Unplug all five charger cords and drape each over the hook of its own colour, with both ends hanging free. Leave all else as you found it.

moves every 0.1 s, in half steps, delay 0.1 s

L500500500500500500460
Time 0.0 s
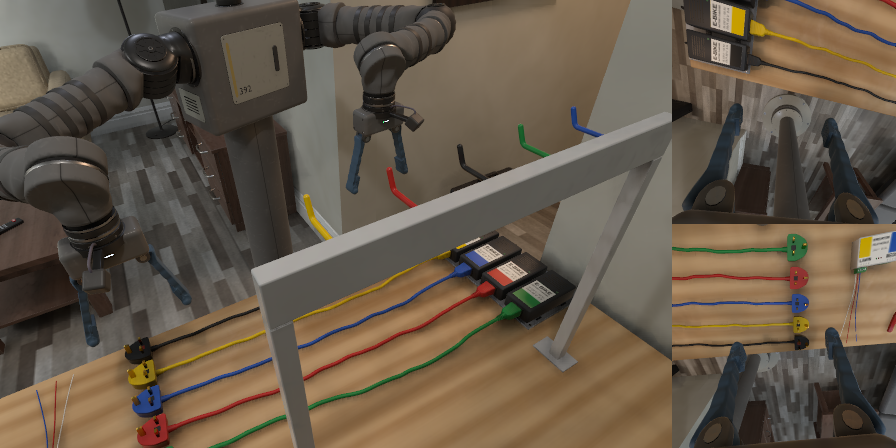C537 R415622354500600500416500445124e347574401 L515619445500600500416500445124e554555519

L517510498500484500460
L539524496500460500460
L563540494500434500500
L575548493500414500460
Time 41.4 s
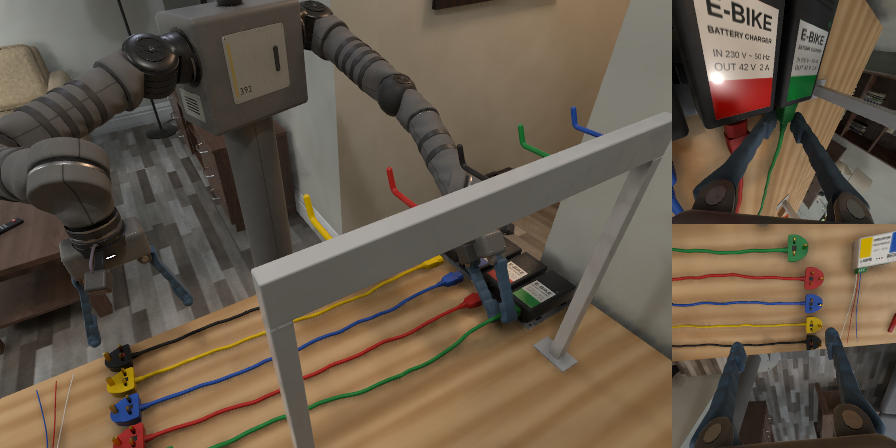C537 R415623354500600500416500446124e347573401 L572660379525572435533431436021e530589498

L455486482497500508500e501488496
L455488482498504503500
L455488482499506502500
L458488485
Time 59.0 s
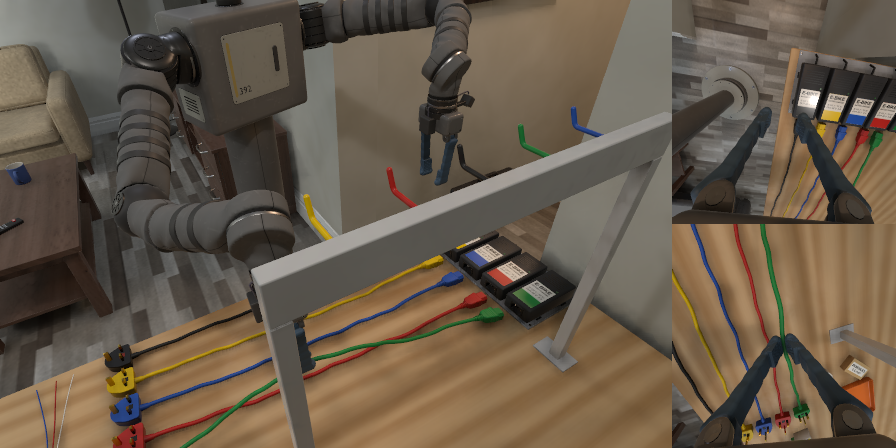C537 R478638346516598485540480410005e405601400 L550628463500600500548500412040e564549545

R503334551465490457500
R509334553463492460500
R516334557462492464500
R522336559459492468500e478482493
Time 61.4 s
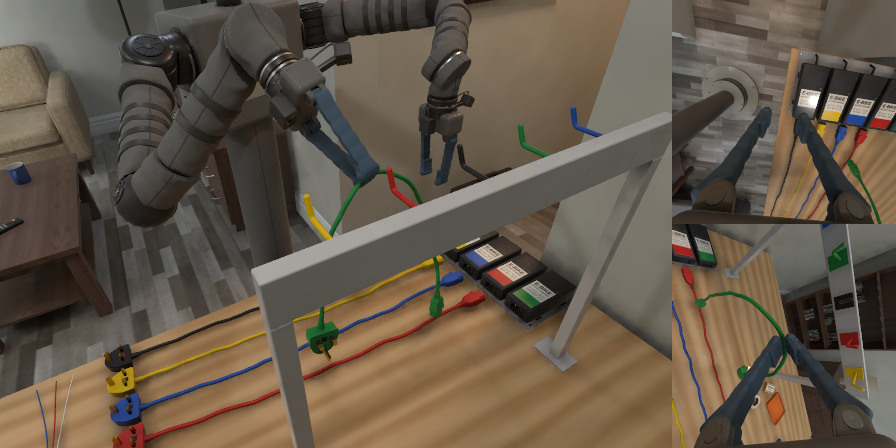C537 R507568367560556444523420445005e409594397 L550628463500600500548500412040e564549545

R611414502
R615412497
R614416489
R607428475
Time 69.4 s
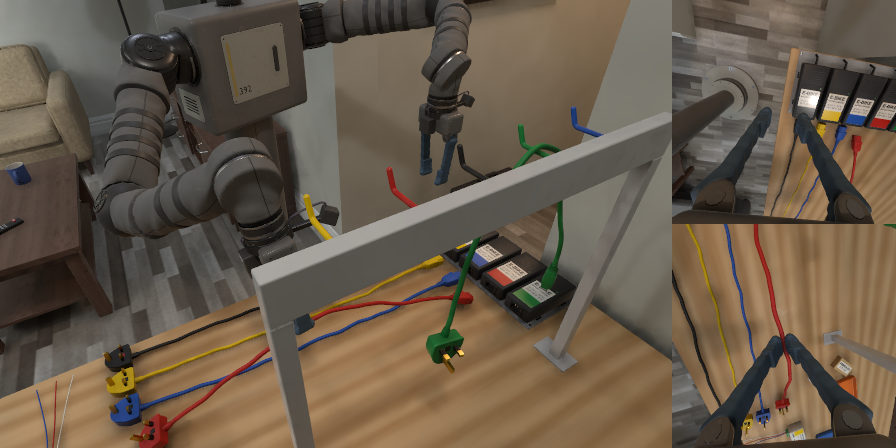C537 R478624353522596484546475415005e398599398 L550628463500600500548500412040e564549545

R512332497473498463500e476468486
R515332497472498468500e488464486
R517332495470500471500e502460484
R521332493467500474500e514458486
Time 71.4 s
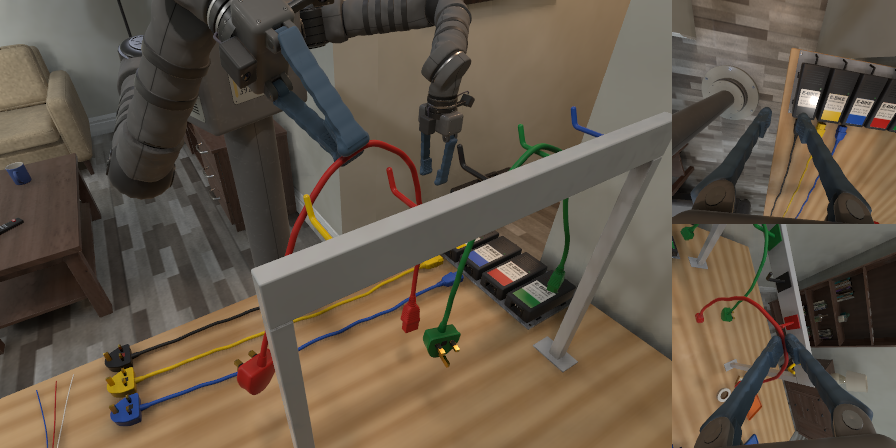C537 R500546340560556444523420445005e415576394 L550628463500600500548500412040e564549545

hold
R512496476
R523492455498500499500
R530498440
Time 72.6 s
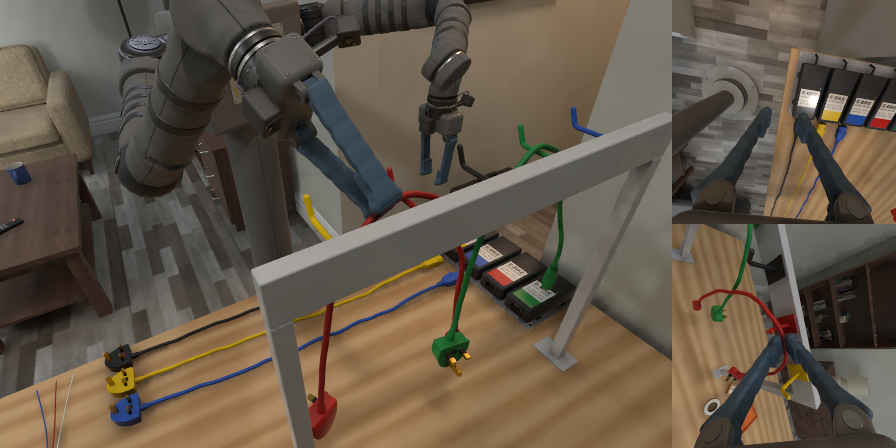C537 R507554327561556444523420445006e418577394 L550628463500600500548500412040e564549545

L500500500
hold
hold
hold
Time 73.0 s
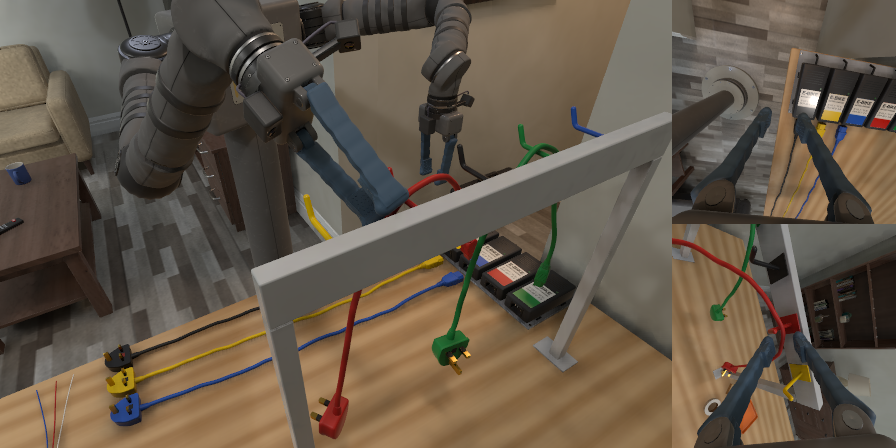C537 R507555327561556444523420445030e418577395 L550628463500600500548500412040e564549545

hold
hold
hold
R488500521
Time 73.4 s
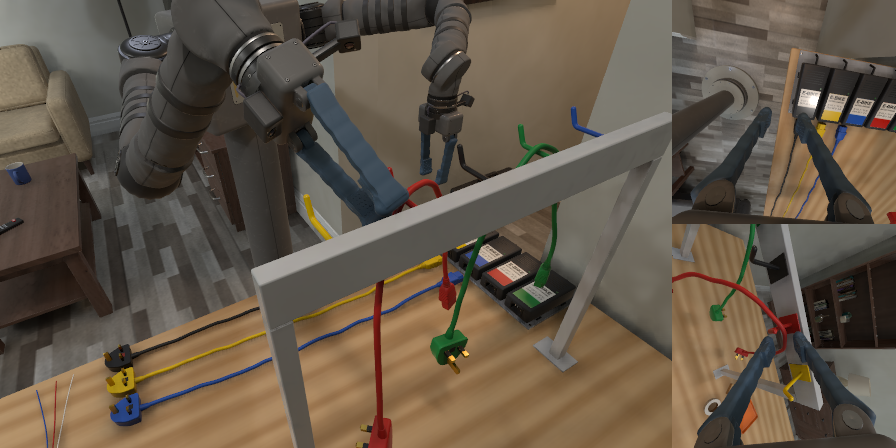C537 R507555327561556444523420445030e418577394 L550628463500600500548500412040e564549545

R474502546
R453516572
R437538588505502504500e446558500
R426572597514502514500
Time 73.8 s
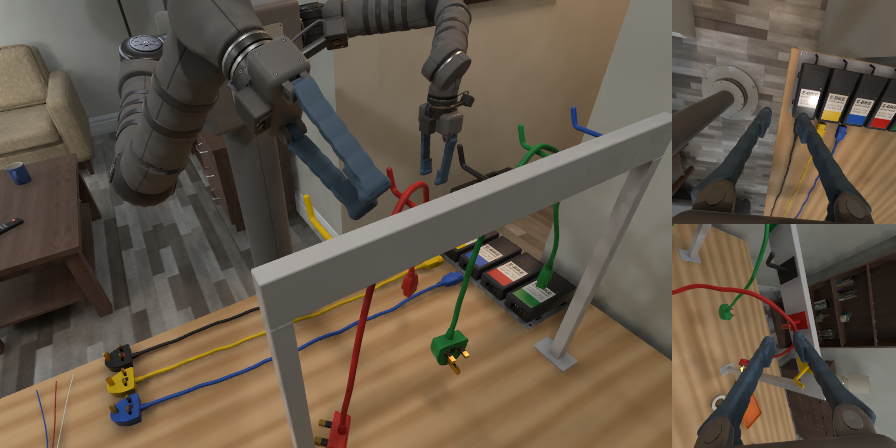C537 R503556334561556443523420445030e414581394 L550628463500600500548500412040e564549545

R420602594524502524500
R419628586532502533500
R420644577539502541500
R424654570544502545500
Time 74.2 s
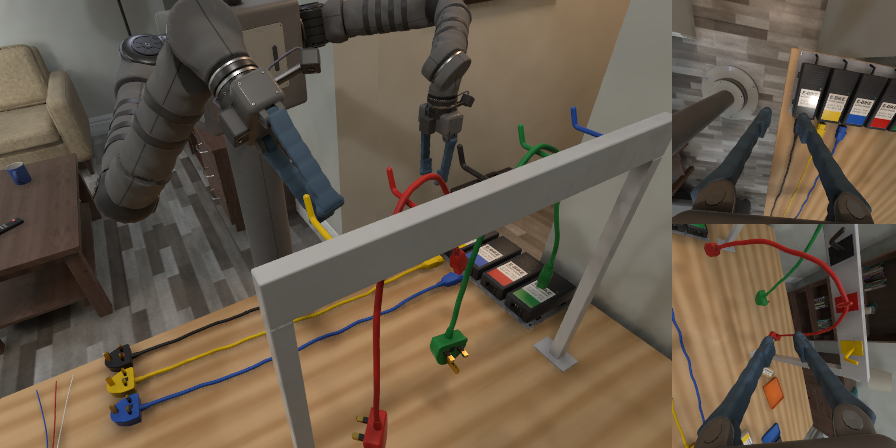C537 R491572349553569450530430436030e404589394 L550628463500600500548500412040e564549545

R429660564547504547500
R434666554548504549500e461494494
R439668548550504550500e476498498
R446670542548504549500e490508503
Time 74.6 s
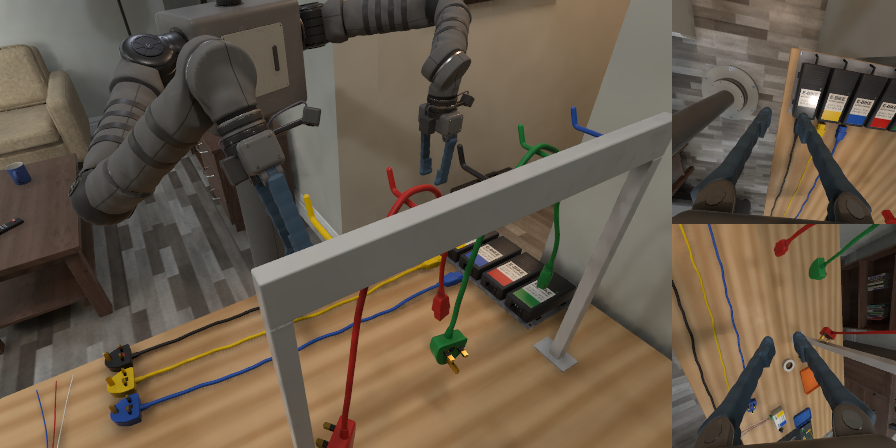C537 R480597359532589469543457421030e394589394 L550628463500600500548500412040e564549545

R453672537545504546500e502518507
R459672532540504540500e513532513
R466672527535502536500e521546519
R477664520524502524500e516564528
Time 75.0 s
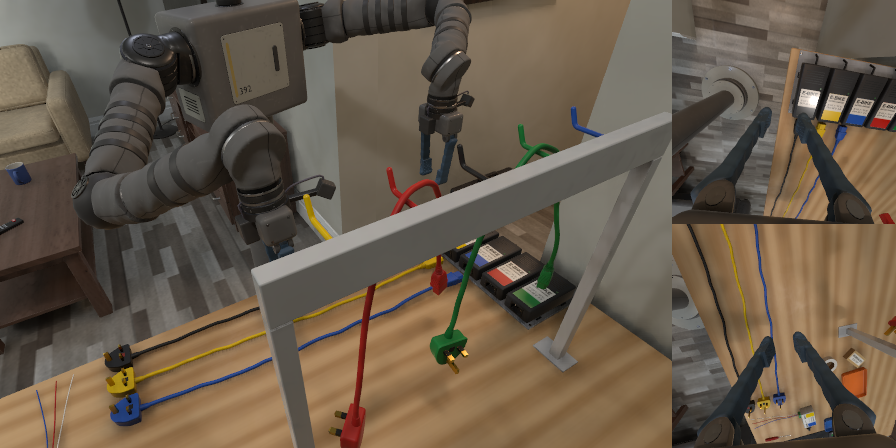C537 R472625365509599492548488413030e394592394 L550628463500600500548500412040e564549545

R482652513e508576535
R490626510e501572537
R492596504e498558532
R499560502
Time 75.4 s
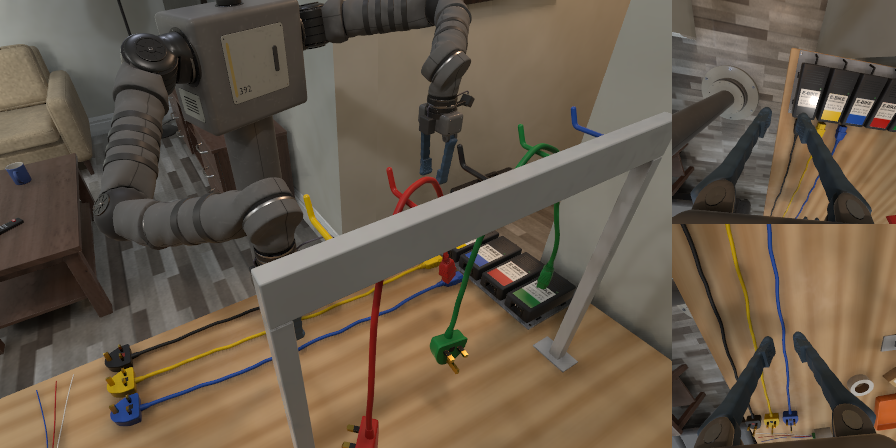C537 R470648367500600500548500412030e396602399 L550628463500600500548500412040e564549545

hold
R500512500
hold
hold
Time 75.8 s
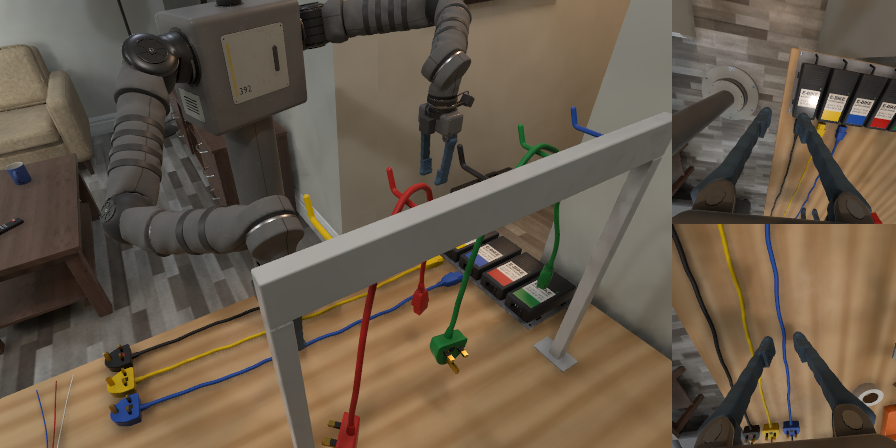C537 R470654367500600500548500412030e396607402 L550628463500600500548500412040e564549545

hold
hold
hold
R500526500502502501500
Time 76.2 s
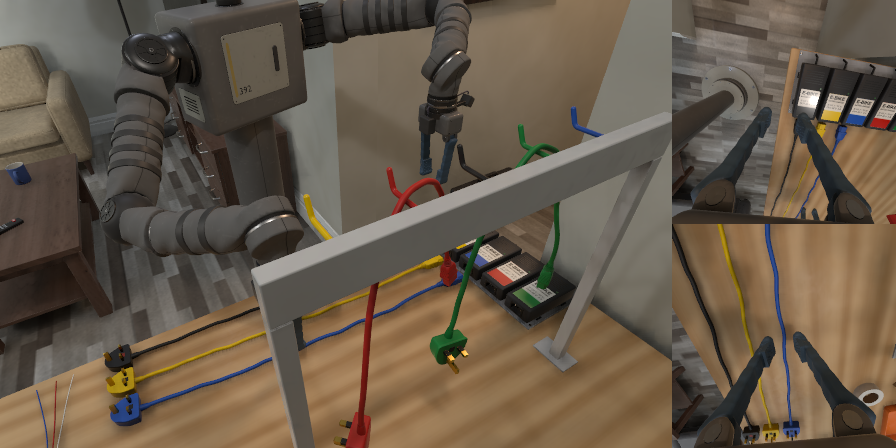C537 R470654367501600500548499412030e396607402 L550628463500600500548500412040e564549545

R499552502502504501500
R499562502
R499552502
R499534502
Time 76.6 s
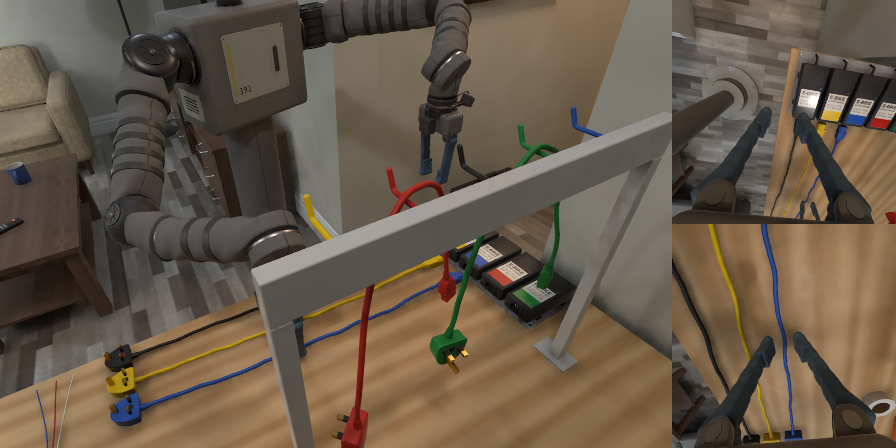C537 R469661367500600501546501411030e396610403 L550628463500600500548500412040e564549545

hold
hold
R500504500499500502470
hold
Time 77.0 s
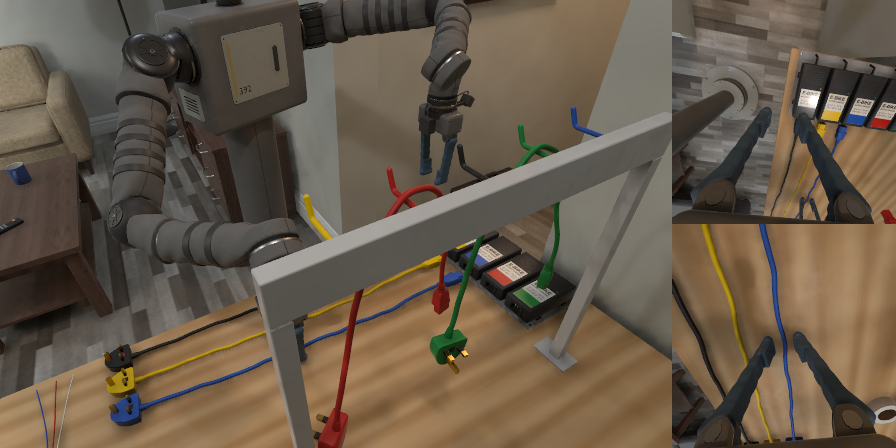C537 R469663367500600500546500411030e396612405 L550628463500600500548500412040e564549545

hold
hold
hold
hold
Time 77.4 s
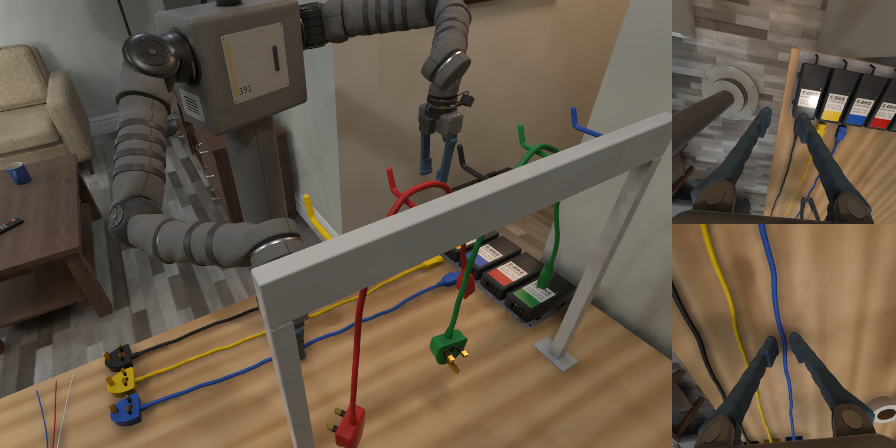C537 R470664367500600500546500411007e396612405 L550628463500600500548500412040e564549545

hold
hold
hold
hold
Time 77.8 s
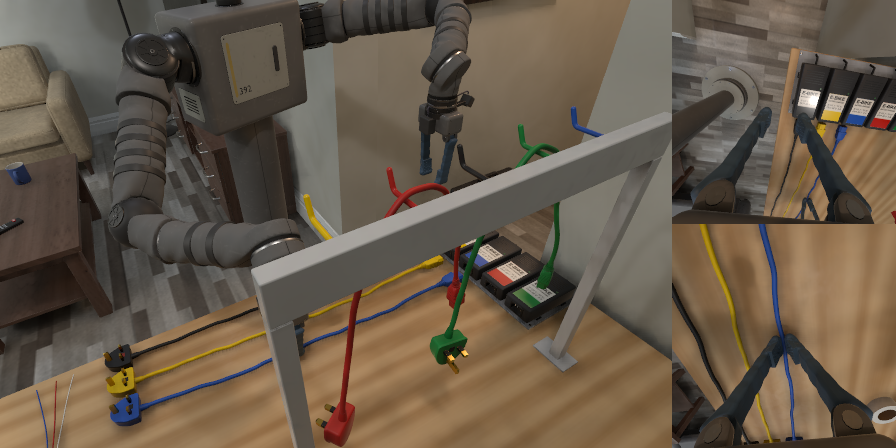C537 R469664367499600500546500411005e396612405 L550628463500600500548500412040e564549545

hold
hold
R500472500
R500440500
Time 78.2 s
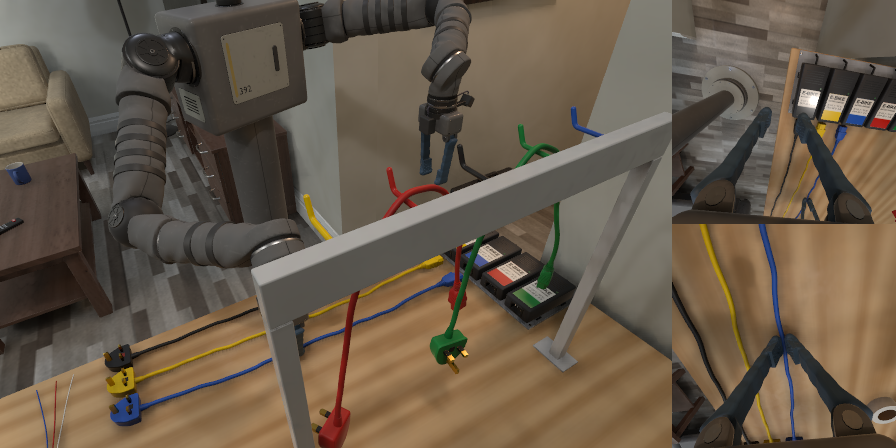C537 R469664367499600500546500411005e396612405 L550628463500600500548500412040e564549545

R503398500498500496500
R509368502496500492500e489442466
R513346503492498484500e480436464
R519334505486496479500e478436467
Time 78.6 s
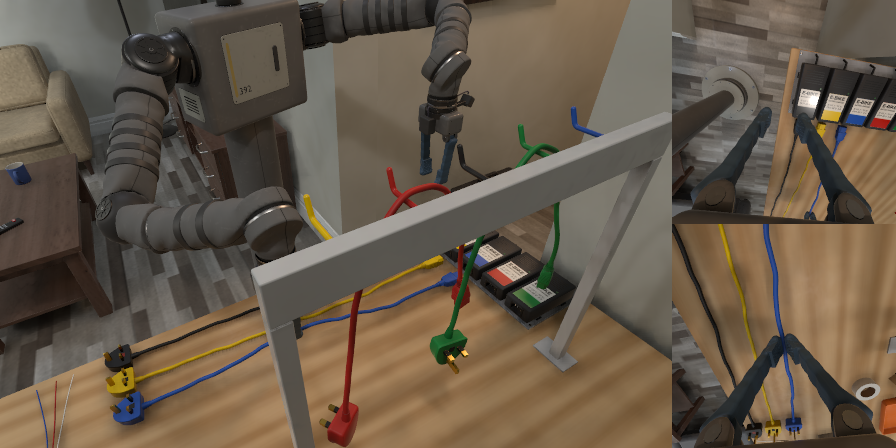C537 R470648367502600498546497411004e395606401 L550628463500600500548500412040e564549545

R525328507483494473500e479436468
R531326509480494471500e487436472
R540326511478496470500e500436474
R548328513478496470500e515438478
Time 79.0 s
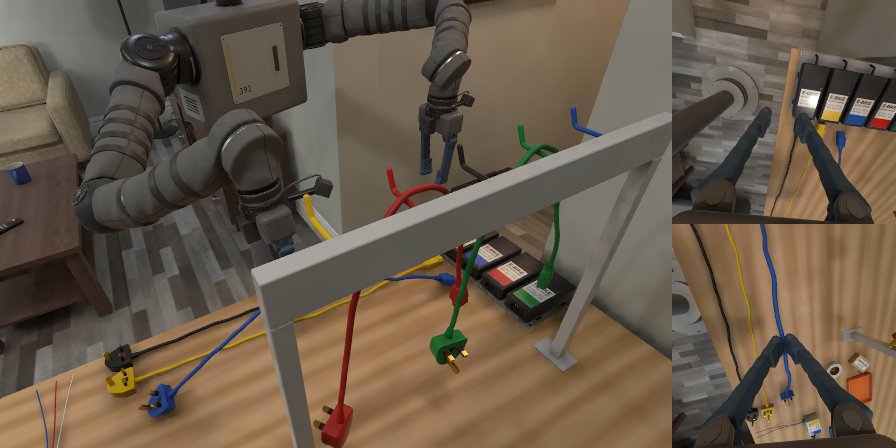C537 R474620368517598488547481414004e391596396 L550628463500600500548500412040e564549545

R560332515479496468500e531440481
R569336516479498468500e545442485
R580340518478498470500e563444489
R592344520476498473500e581444495
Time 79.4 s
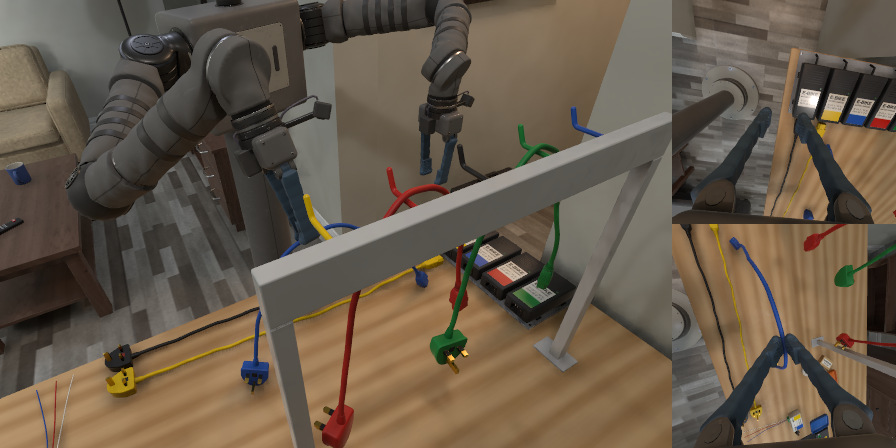C537 R484594370533591477544463418004e395586392 L550628463500600500548500412040e564549545

R602352520474498474500e597444503
R613362519472500478500e611448514
R626374518472500478500e622458526
R636384519472500478500e633466539
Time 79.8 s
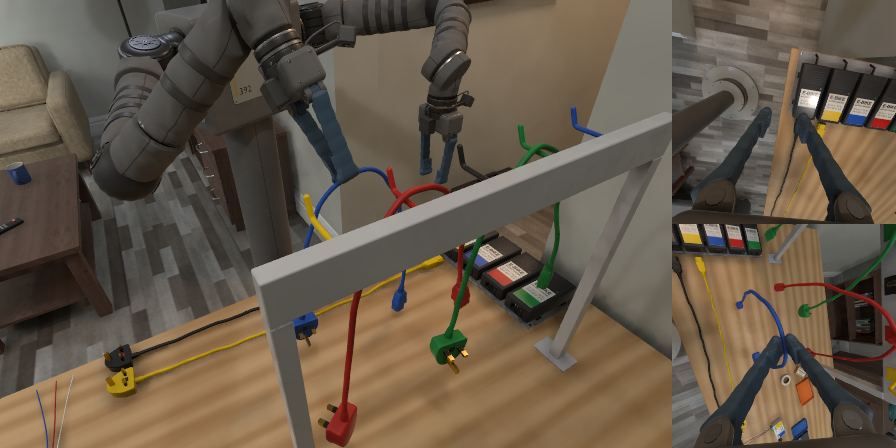C537 R501570373545582465538447425004e410576392 L550628463500600500548500412040e564549545

R647396518470500476500
R654408515470500476500
R662422512470500476500
R665434508470500476500
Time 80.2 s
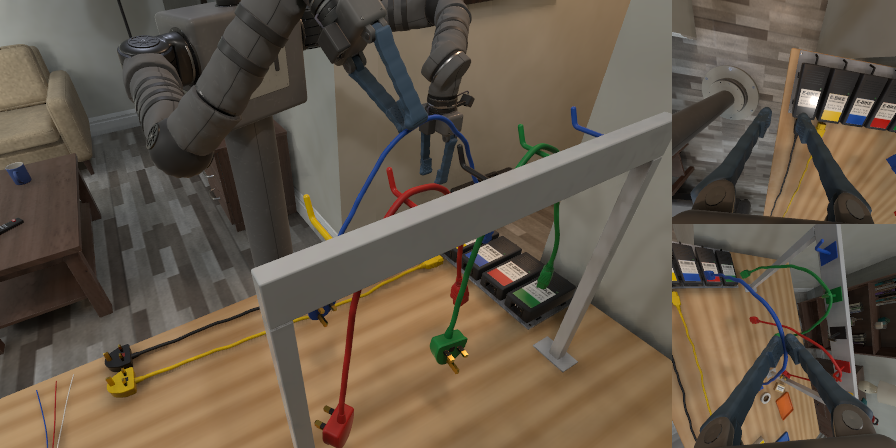C537 R524554375553571454532432433004e431570399 L550628463500600500548500412040e564548545

R662450502473500479500
R653464494478500483500
R625478484
R596488479491500493500
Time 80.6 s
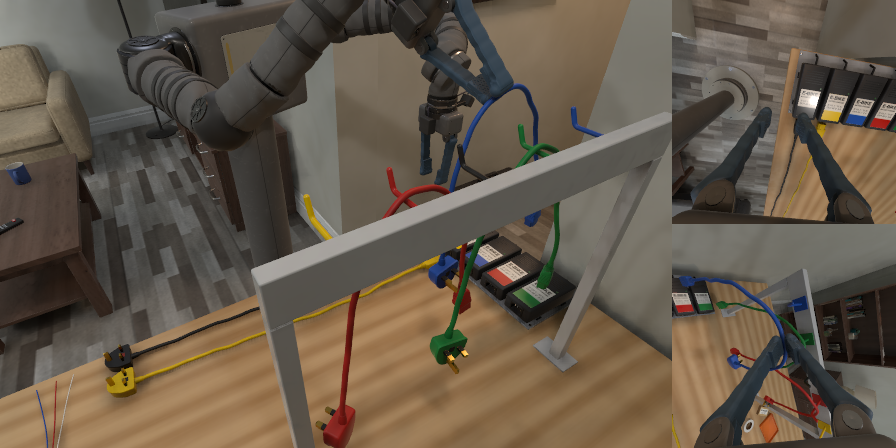C537 R550546375559560446525422442004e448564409 L550628463500600500548500412040e564548545

R558494482
R530498488
hold
hold
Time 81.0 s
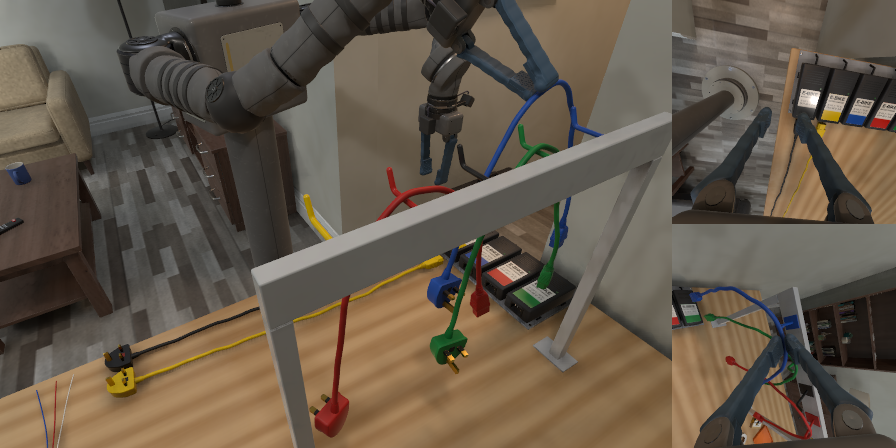C537 R559545373560556444523420444004e454558414 L550628463500600500548500412040e564549545

hold
hold
hold
hold
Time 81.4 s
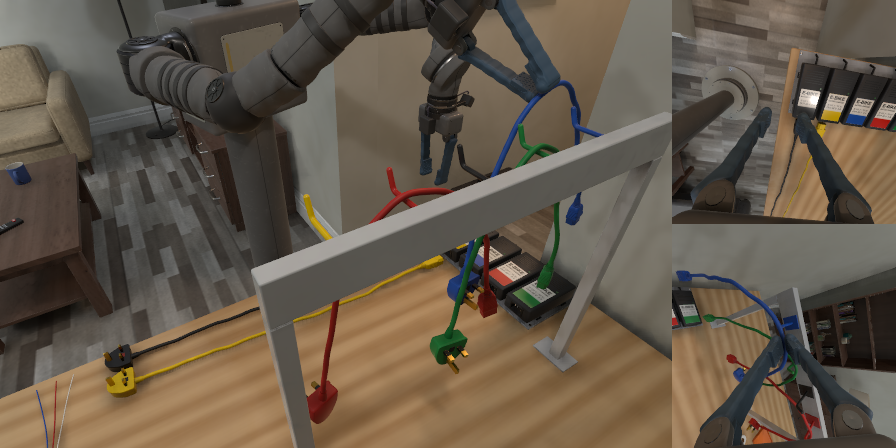C537 R559545373561556444523420445004e453559414 L550628463500600500548500412040e564549545

hold
R512500476
R523500452
R530504440
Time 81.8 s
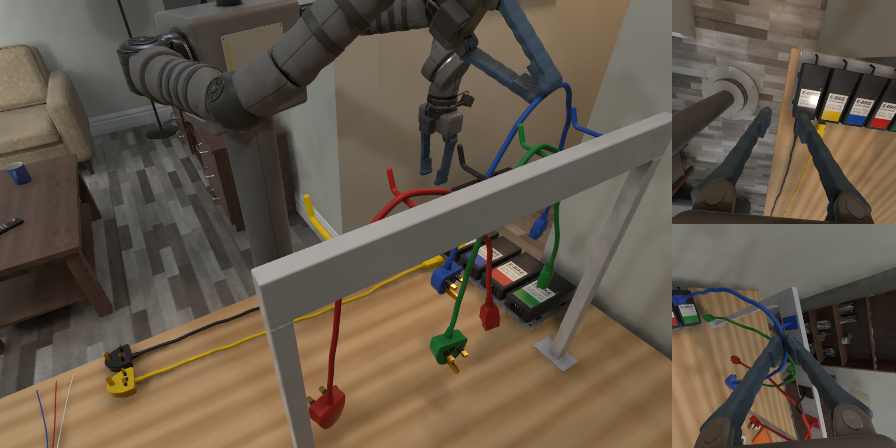C537 R560545371560556444523420444004e454558414 L550628463500600500548500412040e564549545

R530512440
R526526452
R521540463
R513548477
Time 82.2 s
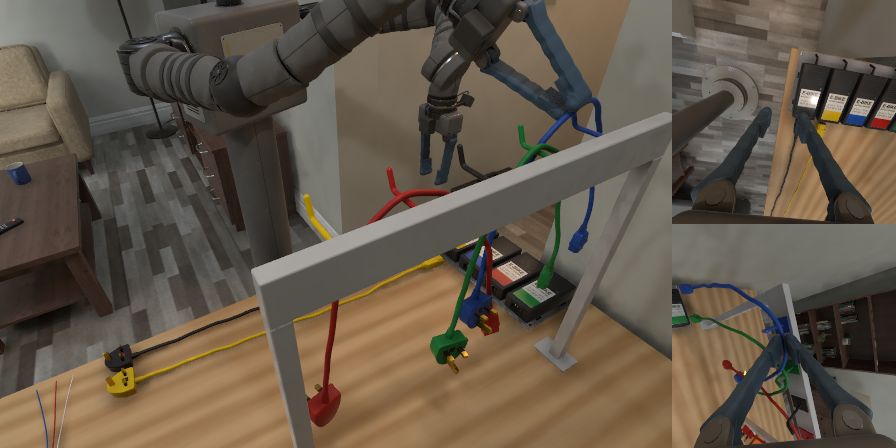C537 R565547362560557444523420444004e456553417 L550628463500600500548500412040e564549545

R506550487498500499526
R501536493
hold
R500508500
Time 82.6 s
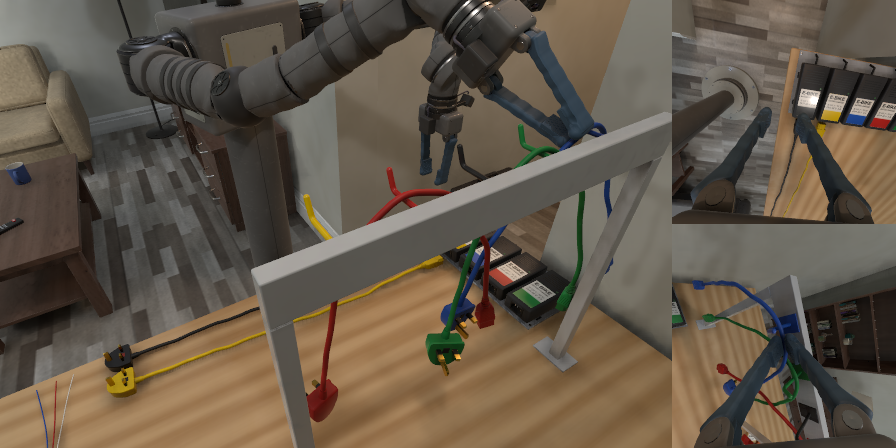C537 R566554360561556444522420445004e455557416 L550628463500600500548500412040e564549545

hold
hold
hold
hold
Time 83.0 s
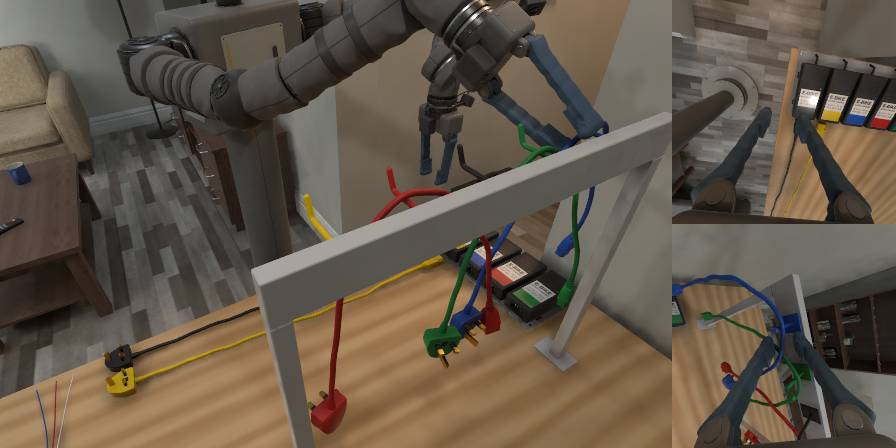C537 R566555360561556444523420445030e455558415 L550628463500600500548500412040e564549545

hold
hold
hold
hold
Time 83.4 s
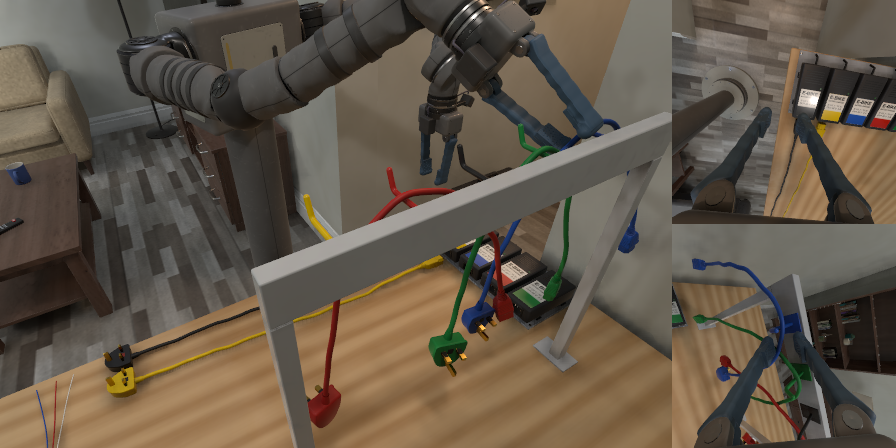C537 R566555360561556444523420445030e455558415 L550628463500600500548500412040e564549545

R488500521
R472502544
R444510560
R418524565502500501500e445576456
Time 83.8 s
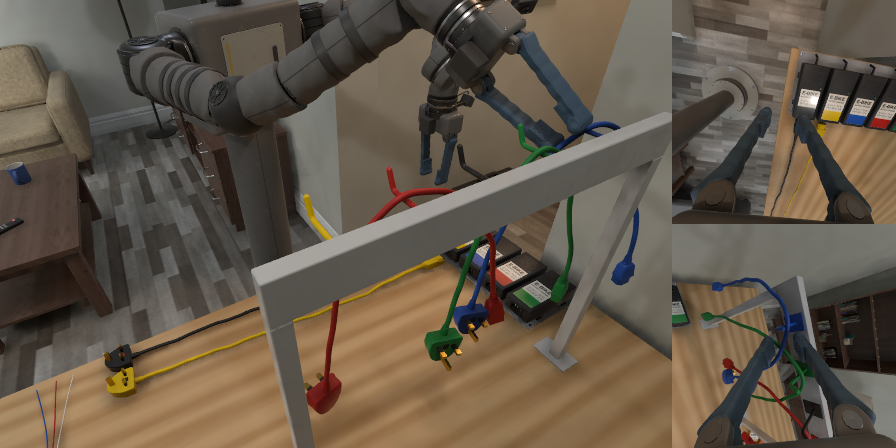C537 R564555364561556444523420445030e454560414 L550628463500600500548500412040e564549545

R390542558507500508500
R368558551514500514500
R356572539521502522500
R351580530524502527500
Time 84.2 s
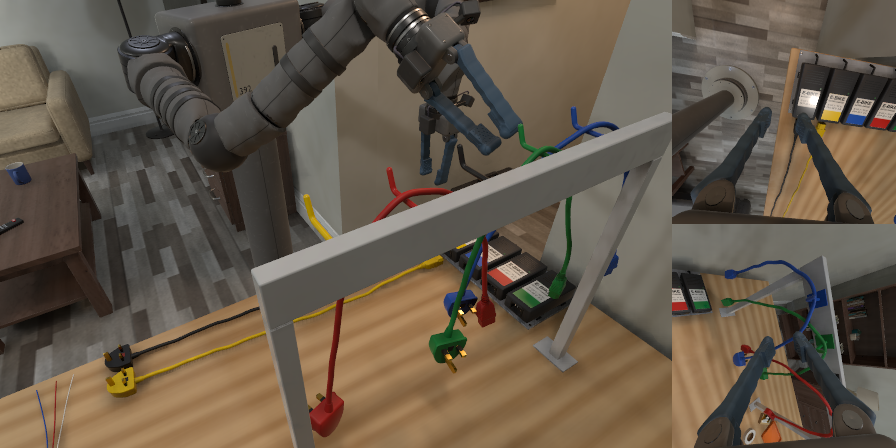C537 R546561373559560446525423442030e444573407 L550628463500600500548500412040e564549545

R349586523528502532500
R350590518529502534500
R352594515533504536500
R355598512533504536500e389486447
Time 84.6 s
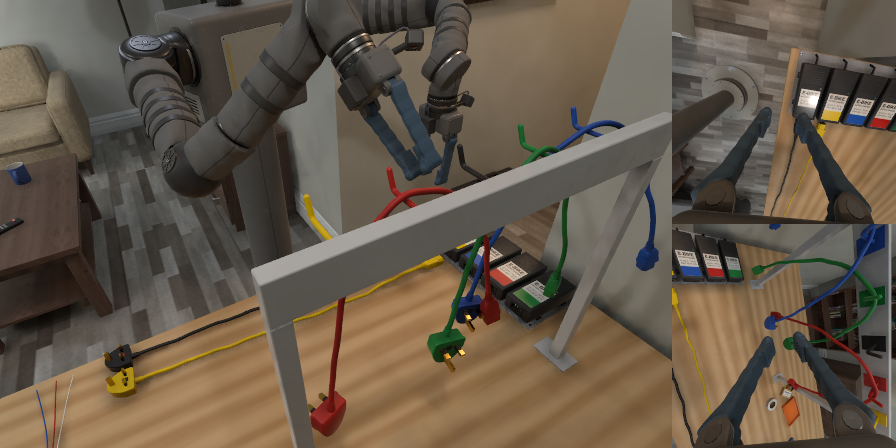C537 R523575378548575455535436431030e432582402 L550628463500600500548500412040e564549545

R358604512534504537500e374470446
R357608509536504539500e374470453
R360614509538504538500e385484467
R366616508537504537500
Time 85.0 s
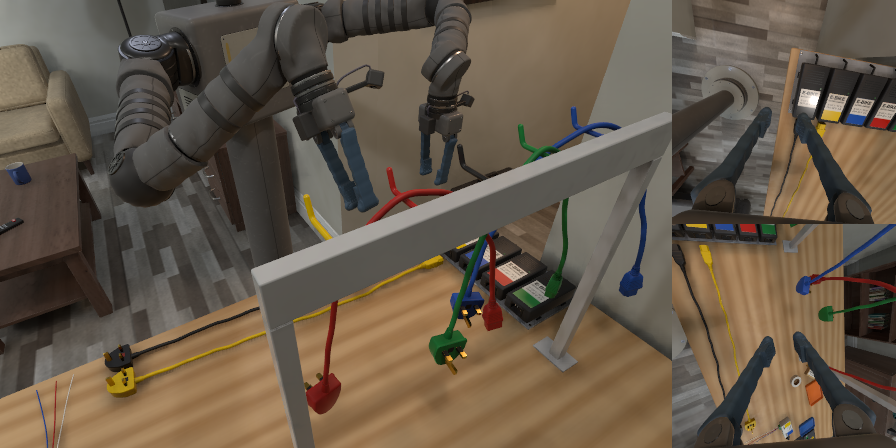C537 R501591380532589468544457421030e414581394 L550628463500600500548500412040e564549545

R371622507535504536500
R377626507534502535500
R385632506533502532500e422534502
R394636505530502529500e431548509
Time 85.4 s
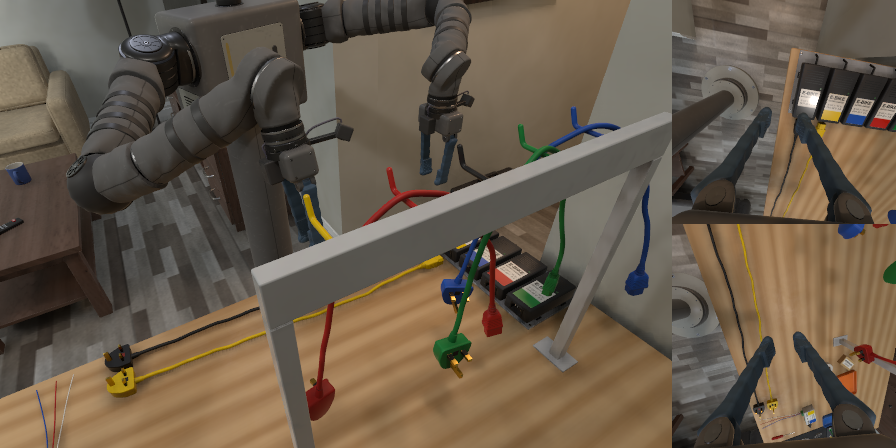C537 R480611381514598486548481415030e397582392 L550628463500600500548500412040e564549545

R406642502524502524500e439562518
R419646502516502518500e443572526
R438644501e451580533
R453636501e459580536
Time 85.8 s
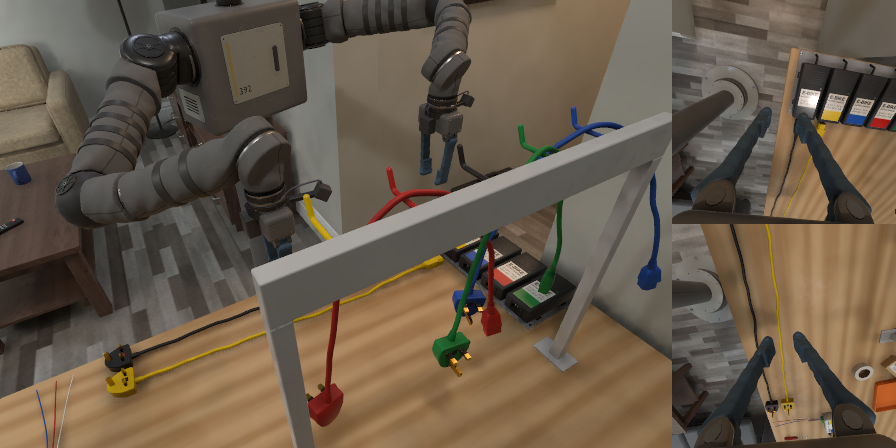C537 R466634382502600499549498413030e387591394 L550628463500600500548500412040e564549545

R472614500e473570534
R484590500e485554529
R493556499500500500500e493534518
hold
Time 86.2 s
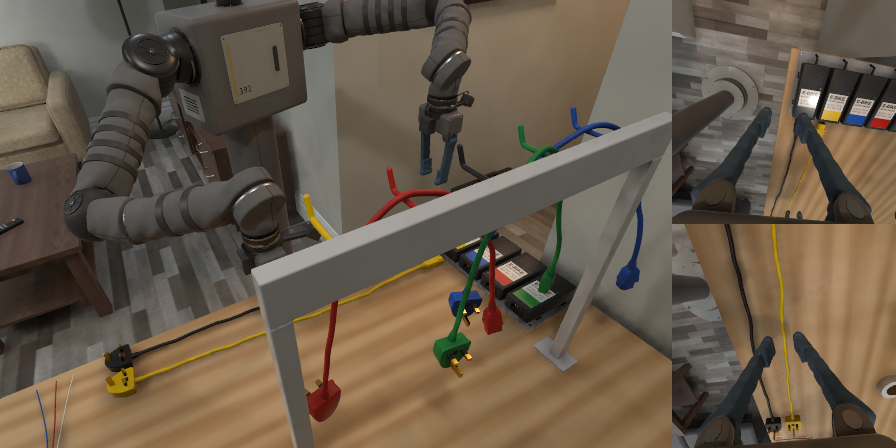C537 R461651382500600500549500413030e382603400 L550628463500600500548500412040e564549545

hold
hold
hold
hold
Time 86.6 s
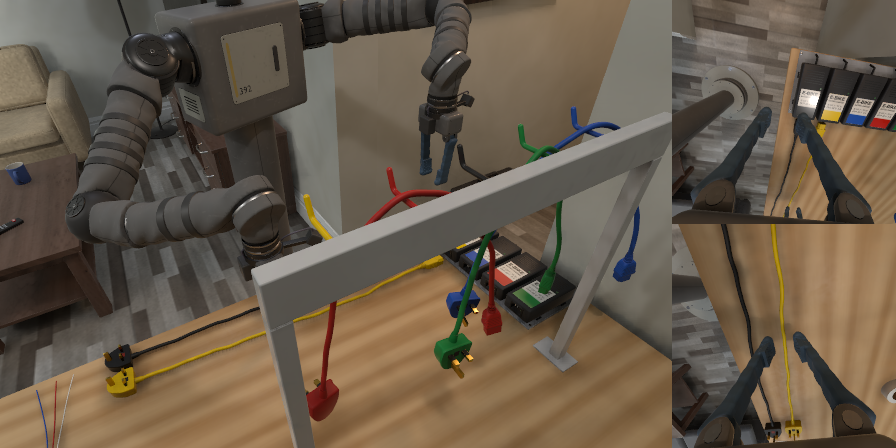C537 R461654382500600500549500413030e381605401 L550628463500600500548500412040e564549545

hold
R502528501499504502500
R502554504499508502500
R502564504
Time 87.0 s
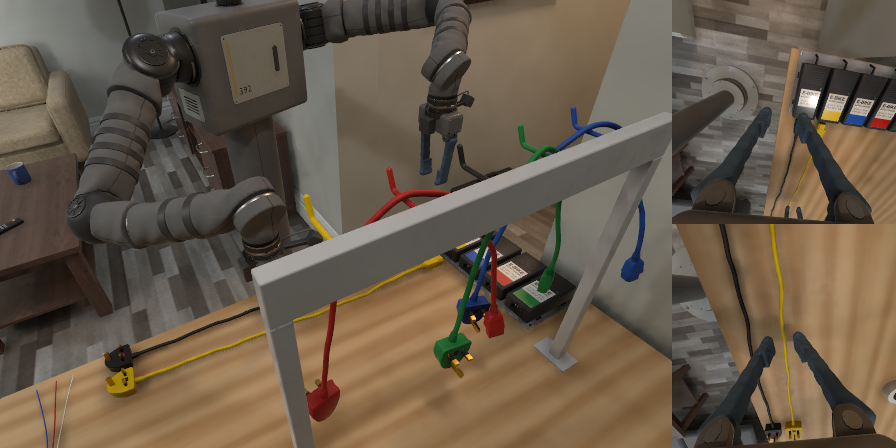C537 R461656382500600500548500412030e381605401 L550628463500600500548500412040e564549545

R502554501
R500534500
hold
hold
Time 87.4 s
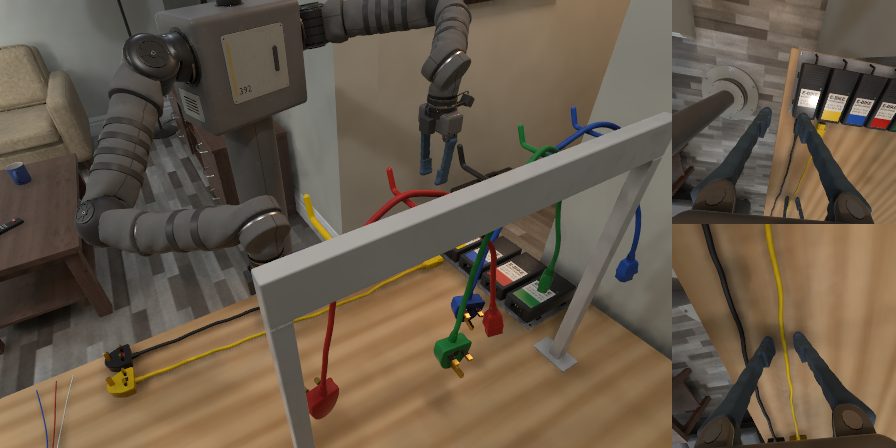C537 R461663382499600500546500411030e382610404 L550628463500600500548500412040e564549545

R500506500500500500490
R500506500500500500490
R500506500500500500490
hold
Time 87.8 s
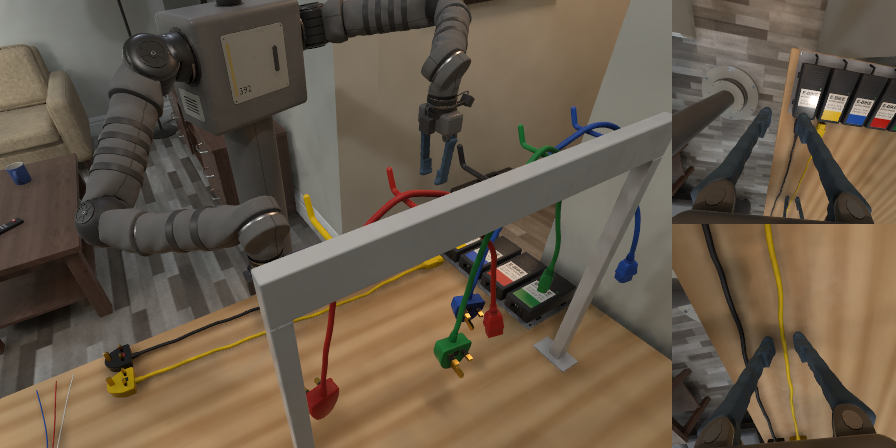C537 R461663382500600500546500411029e382610404 L550628463500600500548500412040e564549545

R500504500500500500479
hold
hold
hold
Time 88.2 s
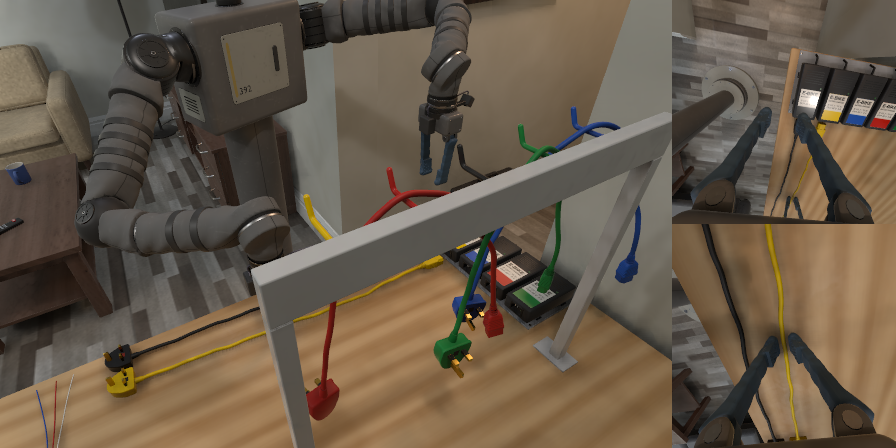C537 R461664382499600500546500411006e382610404 L550628463500600500548500412040e564549545

hold
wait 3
R500474500
R500444500498500499500e500476484
R501404498497500495500e493456474
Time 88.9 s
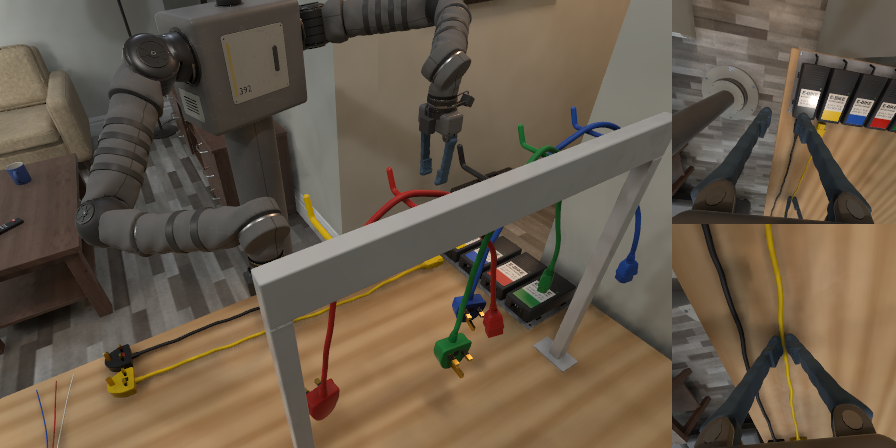C537 R461663382499600500546500411005e382610404 L550628463500600500548500412040e564549545

R501376498495498491500e487442469
R504352495488498483500e472432468
R504338495483496476500e464432471
R505332494480494471500
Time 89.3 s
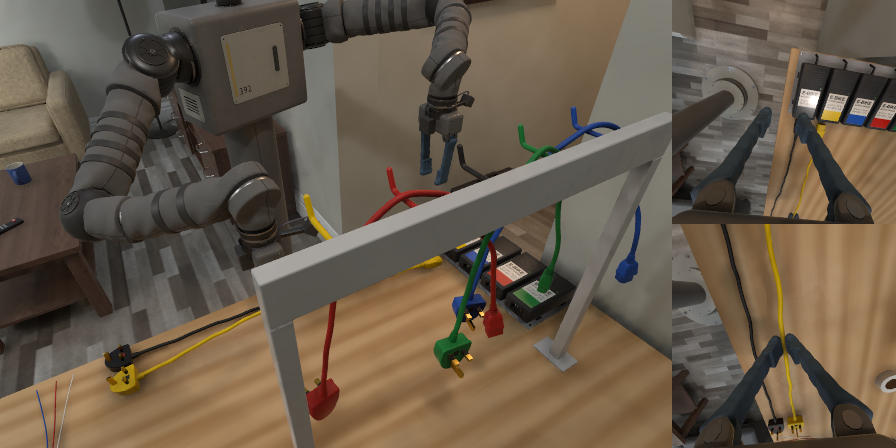C537 R461646382504600496546495411005e379602399 L550628463500600500548500412040e564549545

R505330491478494467500
R504330488478494467500e464440484
R505328484476496466500e473444486
R507328478476498466500e482448488
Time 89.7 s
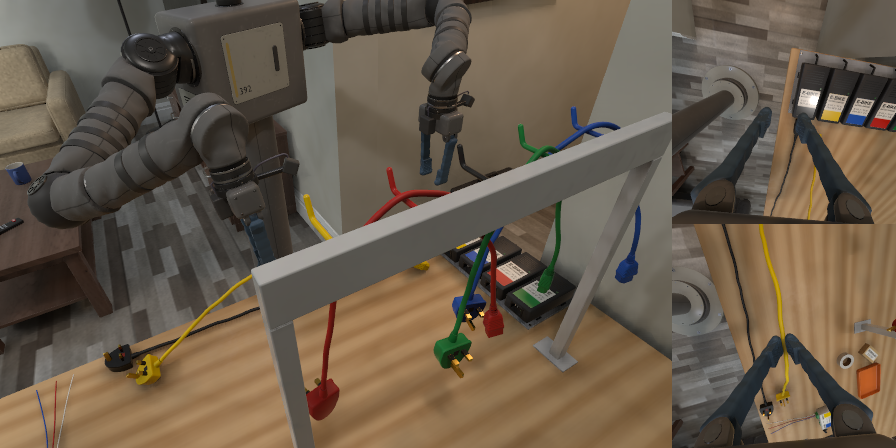C537 R462619380522596484546476415005e373591396 L550628463500600500548500412040e564549545

R510330472475498467500e490450487
R511332463475498470500e504450485
R515332456472498475500e518450484
R519336444470500476500e534456483
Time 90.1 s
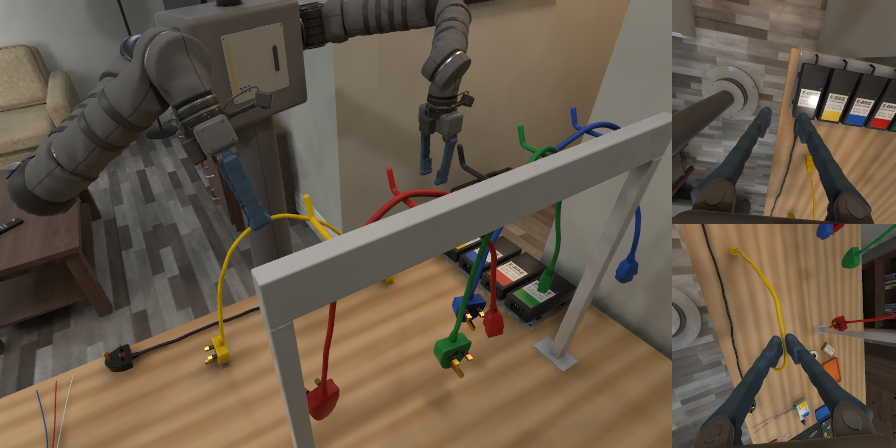C537 R464591376538588472541456420005e371583394 L550628463500600500548500412040e564549545

R524340432467500477500e547466486
R529352416467500477500e561480487
R534364399467500477500e574496490
R541382382467500477500e589514497
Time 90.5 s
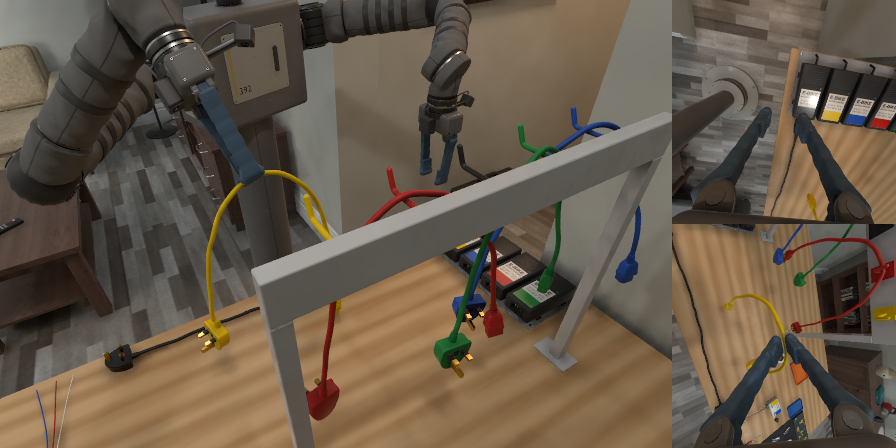C537 R467566366549577459535439429005e377576391 L550628463500600500548500412040e564549545

R548402369469500475500
R550428366473502479500
R549452371478502483500
R543472388483502489500
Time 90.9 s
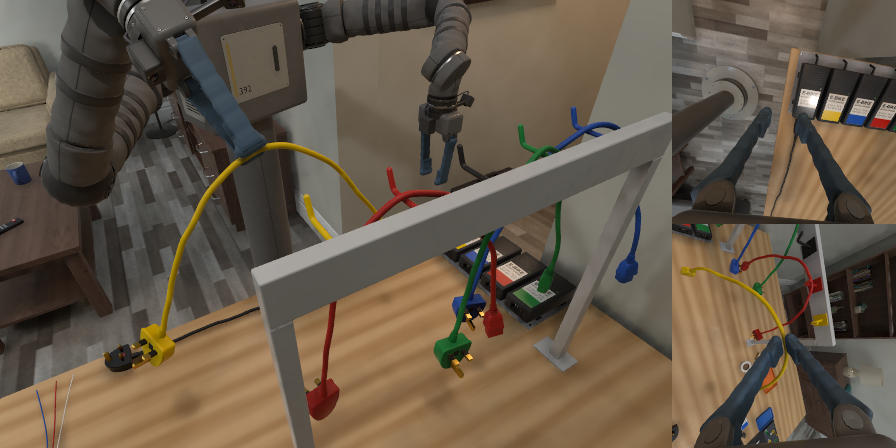C537 R474548346558563448527425440005e392577390 L550628463500600500548500412040e564548545

R537486412
R524494445
R512500472
hold
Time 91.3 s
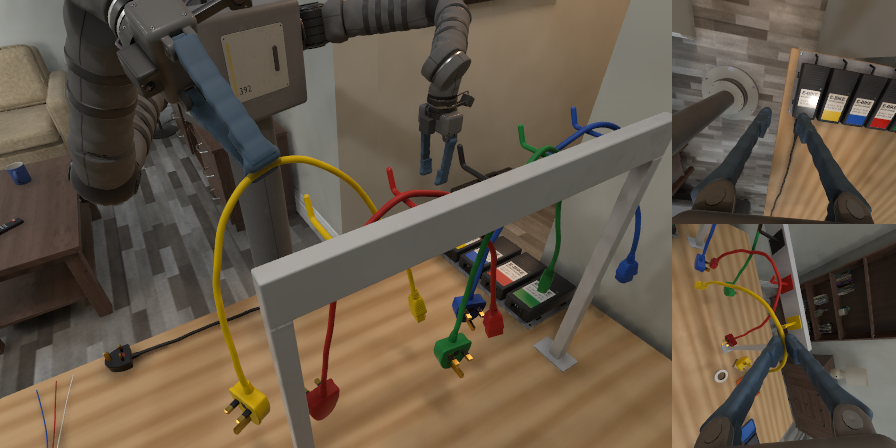C537 R480545331561557444524420444005e402577391 L550628463500600500548500412040e564548545

R502502497
hold
hold
R500500500
